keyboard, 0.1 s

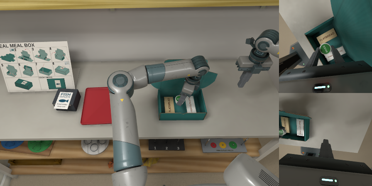R 484 745 614, 0 100 0, 100 0 -1, 0. L 206 850 603, -14 99 4, 34 1 94, 49. Base. Camera 972, -1 80 61, 100 1 0

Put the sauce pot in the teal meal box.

L> x3
